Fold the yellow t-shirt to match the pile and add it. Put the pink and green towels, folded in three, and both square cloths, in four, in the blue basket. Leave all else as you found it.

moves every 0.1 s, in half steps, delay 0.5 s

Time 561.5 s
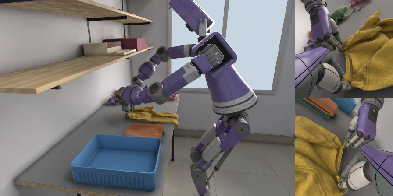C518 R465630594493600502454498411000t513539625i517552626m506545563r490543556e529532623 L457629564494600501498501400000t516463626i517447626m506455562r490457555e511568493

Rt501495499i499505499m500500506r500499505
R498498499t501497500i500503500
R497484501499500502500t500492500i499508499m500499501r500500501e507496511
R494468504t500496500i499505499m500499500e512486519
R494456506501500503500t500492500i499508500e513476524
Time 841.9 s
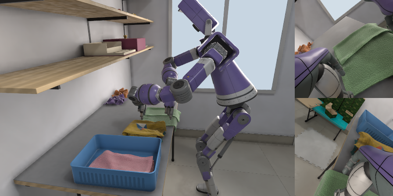C518 R534622536501600507474507404024t515519624i515574625m507543574r490540566e542553627 L488622542502600507478507403025t515481624i515426626m506457575r490460566e539562477

R499516502 L499516504
R499528502 L501528504
R499534504 L500534506498502499500
R501532503 L499530504
R499526502 L499524502
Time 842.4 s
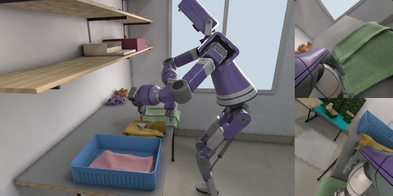C518 R534623533501600506474507404024t515520624i515574625m507543574r490540566e542553626 L488623542501600507478507403025t515481624i515426626m506457575r490460566e539562477

R500518500 L500520500
R500514500 L500514500
R500510500 L500510500
hold
Rt500502500i500498501 Lt500497500i500503500
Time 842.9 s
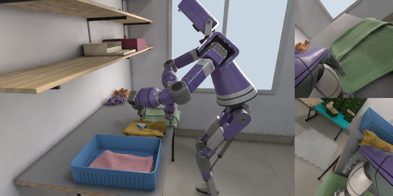C518 R534630534502600506474507404024t515520624i515574625m507543574r490540566e544557625 L488630543502600506477507403025t515481624i515426626m506457575r490460566e538565481

R501504503t500506499i500496500r500500499 L501502504t500496499i500505499m500500499
R501504504t501514497i501488498m500500497r500500497 Lt501490499i501510498m500500497r500500498
R502504507t502521495i503480495 L502502507t501483497i502516497r500500497
R501504509t501518495i502482495m500500497r500500497 Lt501481496i502517496m500500497r500500497
Rt501514497i501488497m500500497r500500497 L501500504t501484496i502514496m500500497r500500497
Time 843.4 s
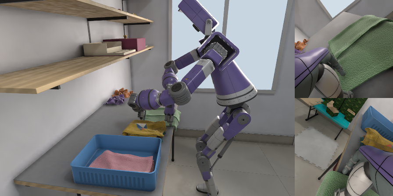C518 R534632534501600506474506404023t515520624i515573625m507543574r490540566e544559625 L488632543501600506477506403025t515481624i515426626m506457575r490460566e538566482

R501500504t501509498i501493498m500500497 L501502504t501488497i501510497m500500497r500500497
R501500504t501509498i501492498m500500497r500500497 L501502504i501509497m500500497r500500497
R501500504t501511497i501490497m500500497r500501497e497492501 L501500504t501490497i501510497m500500497r500500497
R501500504m500500497 L501500504t501488497i501511497m500500497r500499497
R500502506t502511496i502489496m500500497r500501497 L501500504t501488496m500500497
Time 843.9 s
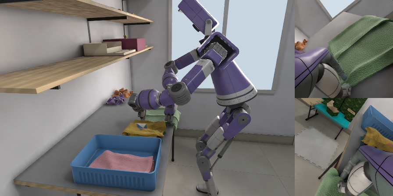C518 R534633535501600506474506404000t516537621i517557622m507543570r490540562e545559626 L488633545502600506477507403000t516464621i517443622m507457570r490460562e538567482

R502502507t502513496i502488496 L502502505t501487496i502512496m500500497r500499498
R502502507m500501498r500501498 L502502507t501485495i502513495m500499498r500499499
Ri502488496 L500502506m500499498r500499499
R501502504t502513495i502487495r500501499 L501502504r500499499
Ri502486495m499501499 Lm500499499r500499499
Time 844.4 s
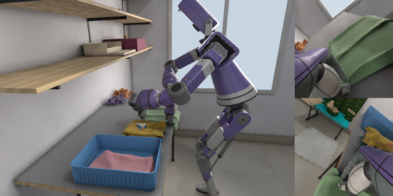C518 R534633536501600506474506404000t515539622i516556623m507543565r490541558e544558627 L488633546502600506477507403000t515464622i516445623m507456566r490459558e538567483

Rr500501500 Lt502484495i503513495
Rt503513495
R499502502t503514495 Li502514495
Lt501484494i501515494
hold
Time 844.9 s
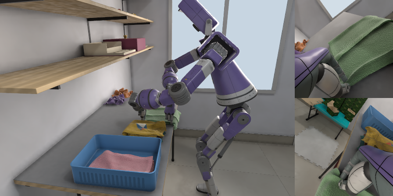C518 R535633537501600506474506404000t514540622i516556623m506545563r490543556e545558628 L488632547502600506477507403000t515464623i516445623m507455563r490457556e538567483

Ri503486495 Lt502483494
hold
Ri502485494 Li503515494
Rt502515494
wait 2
R499498502 L502498501i501516493
R501490503 L501492503t501482493
R501484504503500499500 L501486504
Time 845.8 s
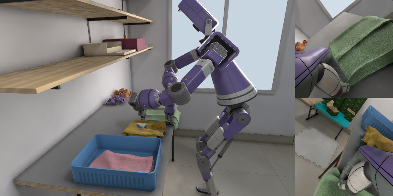C518 R535632537501600506474506404000t514540623i516555624m506545562r490543556e545557628 L488632547501600507477507403000t516463624i518445624m507455563r490457556e538567483

R501480503 L501480504503498499500
R503476503 L500476506e495488490
R502474507 L502476507
R501474509501500498500 L501474509
R502472511 L502472511
R503470514503498499500 L502470513503500499500
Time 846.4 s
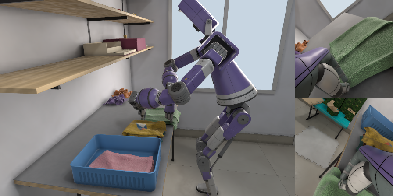C518 R535630538502600507474508404000t514540623i516555624m506545562r490543556e544556629 L489630548502600507478507403000t515463623i516446624m507455563r490457556e538566482

R505468517 L503468516
R504470518 L504470518
R505472521503502499500 L505472523502500501500
R505474523e497474520 L506474525
R505476527503500499500 L506476530504500499500
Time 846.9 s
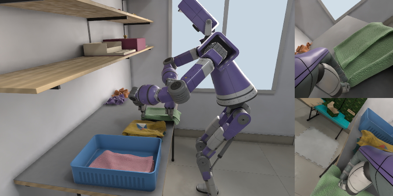C518 R535622541503600508475509404000t514540623i516555624m506545562r490543556e542551632 L489622551502600508478508403000t515463623i516446624m507455563r490457556e537563481

R508478532503498499500 L508478532
R508480537504500499500 L507480534503500499500
R507482539504500499500 L508484537503500499500
R508488537 L509488539504500499500
R507494539503500497500 L509494541504500499500
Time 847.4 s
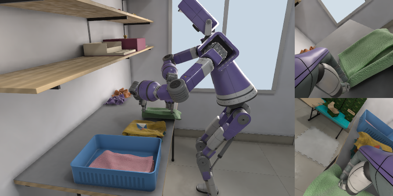C518 R537615547503599510475510404000t514540623i516555624m506545562r490543556e542545638 L490615557502599510478510403000t515463623i516446624m507455563r490457556e535562481

R509500541505500498500 L507498541504500499500
R509502541 L509502541t502483494
R509504539504500499500 L509504539503500499500
R509506539 L509506539504500499500e494504523
R507506539504500499500 L508506537504500499500
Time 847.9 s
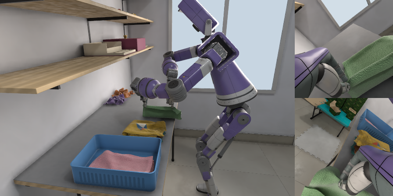C518 R539611557504599513475513404000t514540623i516555624m506545562r490543556e544541647 L493611567503599513478513403000t515463623i516446624m507455563r490457556e534563485

R507508534 L507508534
R507512534503500497500 L507514534503500499500
R508518532 L506518532
R506522530503500499500e513500517 L506522530504500499500
R506524525e510502514 L506522525
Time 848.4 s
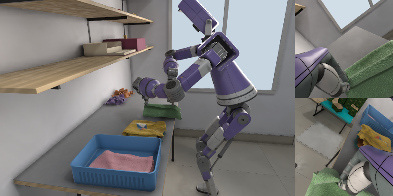C518 R541612568504599516475517405000t514540623i516555624m506545562r490543556e549539655 L495612578504599516478517404000t515462623i516445624m507455563r490457556e532565492

R504524525504500499500 L505524523
R505522521 L503524520502500501500
R504522518 L504522518
R503524516 L505522515
R503522514 L503522514
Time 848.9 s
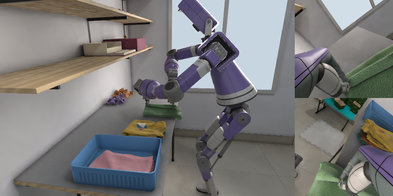C518 R543617576505598518475519405000t514540623i516555624m506545562r490543556e553539660 L497617586505598519479519404000t515462623i516445624m507455563r490457556e532568498

R503518510502500501500 L502520511502500501500
R503516510 L501516509t502483493
R502512505t502513496i502488496m500500502r500499501 L502510507501500498500t502486495i503514495m500501501r500500501
R501504503t502504499i501496499m500500504r500498505 Lt501494498i501505498m500502504r500501505
R499500502t501492501i499507501m500498509r500496507 L500500500500500500500t500507501i499493501m500503508
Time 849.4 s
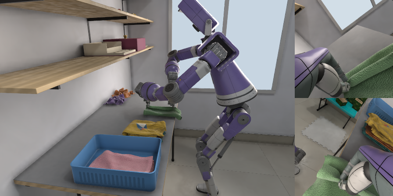C518 R544623581506598520475520405000t514540623i516555624m506545562r490543556e556542663 L498623591505598520478520404000t515462623i516445624m507455563r490457556e533571502

Rt501489501i499510501m500499506r500498507 Lt499509501i497490501m500500506r500503507
Rt501488501i498511501r500499506 L500500500t500510501i498489501m500500504r500502507
Rt500494501i499505501m500500502 Lt500505500i499494500m500500502r500501505
Rt500499500m500500502 Lt500501500i500499500m499500502
Rt500499500i500501500m500500502 Lm499500502
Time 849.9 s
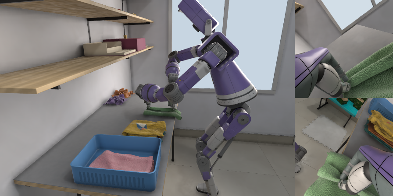C518 R544625582505598520475521405000t514538623i517556624m506544567r490541560e556543663 L498625592505598520478521405000t515463624i517444625m507457567r490458560e533572504

Rt500496500i500504500m500500502 Lt500505500i500496500m500500502
Rm500500502 Lt500505500m500500502
Lm500499502
hold
hold
Li500499500
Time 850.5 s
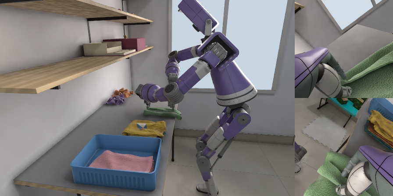C518 R544625583505598520475521405012t515528624i515566626m506544572r490540566e556543663 L498625592505598520479521405011t515471624i515435626m506457572r490460566e533572504

Rt500494500i500505500 Lt500505500i500495500
L499500502
R501498503
Lt500502500
R500500500i500501500
Rt500501500
Rt500495500i500506500 Lt500506500i500494500
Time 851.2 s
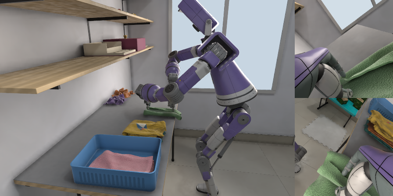C518 R544625583505598520475521405021t515521624i515572626m506544574r490540566e556543663 L498625592505598520479521405022t515478624i515427625m506456574r490460566e533572504

hold
hold
Li500499500
hold
hold
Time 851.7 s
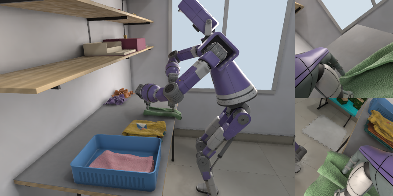C518 R544625583505598520475521405026t515519624i515575626m506543574r490540566e557543664 L498625592505598520479521405026t515481624i515425625m506456574r490460566e533572504

hold
R502502501 L504502501
R506506500 L508504501
R507508498 L508506501
R507506498 L508506501
R507506498 L508506503
R507508498 L508506501
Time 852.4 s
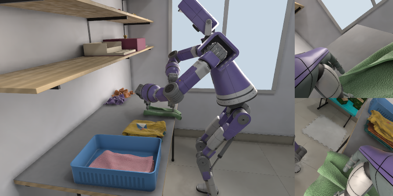C518 R544625583505598520475521405033t515514624i515580626m506543574r490540566e557543664 L498625593505598520479521405034t515487624i515420625m506456574r490460566e533573504

R507508498 L508506503
R506506500 L506506502
R505502504 L506504506
R504502512 L505502510
R505500517 L503500514
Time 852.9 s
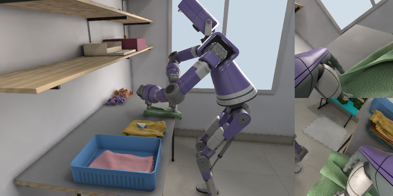C518 R546627582505598520475521405033t515514624i515580626m506543574r490540566e557545663 L500627593505598520478521405034t515487624i515420625m506456574r490460566e534574504

R504500518 L503500516
R503500520 L502500518
R505500521 L504500518
R505500523 L504500518
R505500523 L504500518
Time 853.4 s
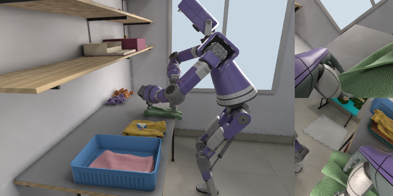C518 R547628584505598520475521405033t515514624i515581626m506543574r490540566e559545665 L502628595505598520479521405034t515487624i515420625m506456574r490460566e535574505

R503500520 L504498518
R504500518e507486509 L503500516
R504500518e507486509 L503500516
R504500518 L504498518
R504498518 L506498519
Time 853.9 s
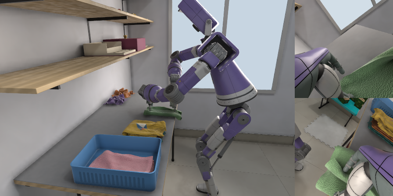C518 R548628590505598520475521405033t515514624i515581626m506543574r490540566e563543669 L503628600505598520478521405034t515487624i515420625m506456574r490460566e534575509

R504496518 L504496518
R504496518 L504496518
R505496517 L503496516e494494511
R503496514 L503498514e493494508
R500496511 L502496511
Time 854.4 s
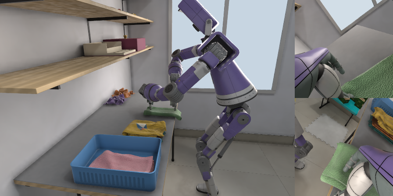C518 R550627595505598520475521405033t515514624i515581626m506543574r490540566e566540673 L504627604505598520478521405034t515487624i515420625m506456574r490460566e534575512

R501488509 L502486507
R502476505 L501476504
R501472504 L501472504
R501470504 L501470504
R501472504 L501472504
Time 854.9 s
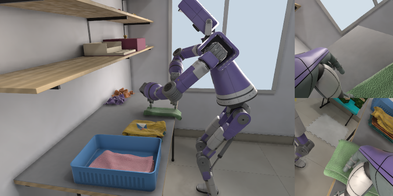C518 R550626599505598520475521405033t515514624i515581626m506543574r490540566e569538675 L505627608505598520478521405034t515487624i515420625m506456574r490460566e533574515

R501474504 L501474504
R501484503 L501482503
R500494500
hold
hold
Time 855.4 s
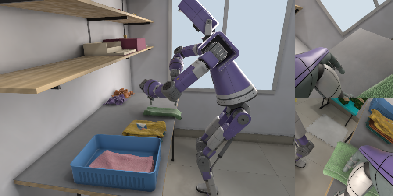C518 R551620600505598520475521405033t515514624i515581626m506543574r490540566e570535677 L505620610505598520479521405034t515487624i515420625m506456574r490460566e531572514

R490490522497512503500i500499500 L496496471502490501500i500499500
R481480542492524506500t500501500 L494492440504478499500
R478476549491530507500 L493490425506472500500t500501500
R478476549491530507500 L494490428506472502500i500499500
R477476551491532507500i500499500 L493490430504474501500
R477478551491530507500 L493490432504474499500t500501500i500499500
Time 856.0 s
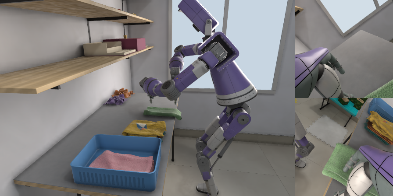C518 R551617601505598520475521406033t515514624i515581626m506543574r490540566e573532680 L505617610505598521479521405034t515487624i515420625m506456574r490460566e531571511

R477478551492530510500t500505499i500495499r500500499 L491492429504472499500
R479476548492530510500t500501500i500498500r500501500 L493492430504474499500t500501500i500499500e532484429
R479476548491530507500t500505500i500495500r500500499 L493490430504474501500
R477476551491530507500t500499500i500501500r500500501 L491490429504474501500i500499500
R478478549491530507500t500499500 L493492430506474500500i500499500
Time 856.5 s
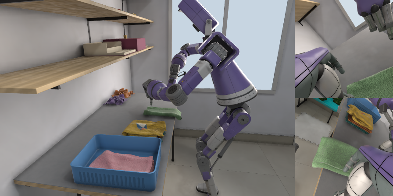C518 R544611614503599510448510415032t515514624i515580626m506543574r490540566e592529688 L503614591498597525503525403035t515488624i515419625m506456574r490460566e539572489

R478478549491530507500t500499500i500502500 L493492430506474500500t500501500i500499500
R478478549491530507500 L493492430504474501500i500499500
R478476549493530508500i500499500 L491490429504474501500t500502500i500499500
R479478548493530508500 L493490432504474499500i500499500
R479480546491528507500 L493492436504474499500
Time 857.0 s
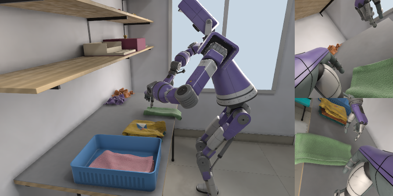C518 R538604627497600502426499432027t515518624i515576625m506543574r490540566e607527691 L500612572491596528526529408037t515489624i515417625m506456574r490460566e549567471

R488488528494518504500 L496496463502484501500
R497494509 L498498487
hold
R498500499
hold
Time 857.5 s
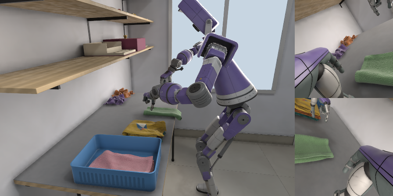C518 R532598640490599496411489456028t515517624i515576625m506543574r490540567e617526691 L498609553483594529548534419039t515490624i515416625m506456574r490460566e560560458

B496496500
B491490500
B485484500
R505500504499500502500 B479477501
B474472501
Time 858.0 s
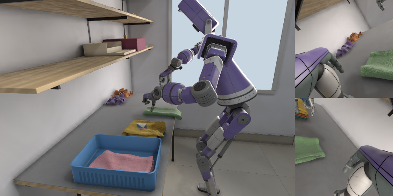C518 R531597642488599494409487461028t515517624i515576625m506543574r490540567e618526691 L498608550482594529551534421040t515491624i515416625m506456574r490460566e561559457

B471468501
B469466500
B468465500
B469466501
B471468501
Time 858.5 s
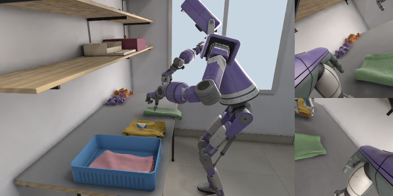C518 R539597648488599495409487461028t515517624i515576625m506543574r490540567e628526698 L507609555482594529551534421040t515491624i515416625m506456574r490460566e572559464

B475472501
B479477500
B484483500
B490489500
hold
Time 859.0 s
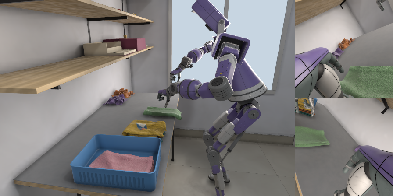C518 R559597662488599494409486460028t515517624i515576625m506543574r490540567e648526712 L527608569482594529552534421040t515491624i515416625m506456574r490460566e592559478

hold
hold
hold
hold
hold
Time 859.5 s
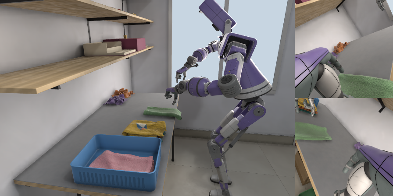C518 R570597670487599494409486460028t515517624i515576625m506543574r490540567e657526718 L538608577481594529552534422040t515491624i515416625m506456574r490460566e601559484

hold
L503502499i500499500
L513504498505494504500
L527506497511488510500t500501500i500499500
L537508496513486511500i500499500
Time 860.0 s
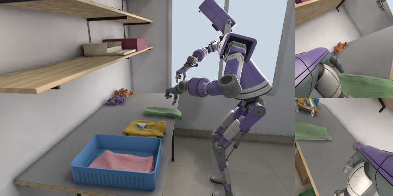C518 R570597669488599494409486460028t515517624i515576625m506543574r490540567e657526718 L537608577481594529552534422040t515491624i515416625m506456574r490460566e601559484

L542508496513486511500t500502500i500499500
L543508494513486511500i500499500
L545510493513486511500i500499500
L544512495512486513500i500499500
L544514497512486513500t500501500i500498500
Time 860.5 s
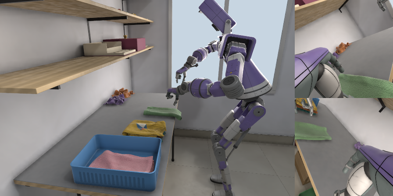C518 R570597669488599494409486460028t515517624i515576625m506543574r490540567e657526718 L541609576476591532554540426040t515491624i515415625m506456574r490460566e609563483

L537514496511486510500i500499500
L530516498511486510500t500501500i500499500
L525520501512488513500
L523524500512490515500t500501500i500499500
L519526500510490514500
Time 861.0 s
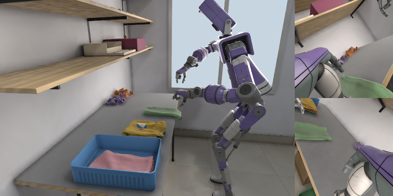C518 R570597669488599494409486460028t515517624i515576625m506543574r490540567e657526718 L552611575462584539558555439043t515493624i515414625m506456574r490460566e634573487

L518532502510490514500t500501500i500499500
L518538504511490517500t500501500
L518540504511490517500i500499500
L518542504510490514500t500501500
L516542504510490514500t500501500i500499500
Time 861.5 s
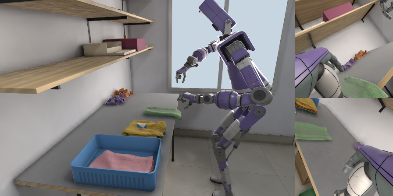C518 R570597669488599494409486460028t515517624i515576625m506543574r490540567e657526718 L559616575448574543557567452045t515494624i515412625m506456574r490460566e653579498

L514542503512490515500
L512540502511490517500t500501500i500499500
L511538504509490516500t500501500
L511534504510490514500i500499500
L509528503510490514500t500501500
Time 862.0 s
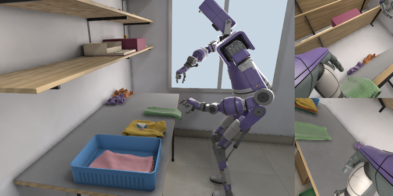C518 R570597669488599494409486460028t515517624i515576625m506543574r490540567e657526718 L563626576434561544550579464046t515495624i515411625m506456574r490460566e662584511

L508524503510490514500
L504514501
hold
L498500499500500500500
hold
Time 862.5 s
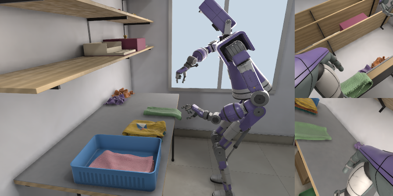C518 R570597669488599494409486460028t515517624i515576625m506543574r490540567e657526718 L566635577422546542540589477048t515496624i515410625m506456574r490460566e662590523

L500498500
hold
hold
L485502501504500508500t500504500i500497500
L470504502508502513500
L457504506509502516500t500504500i500496500
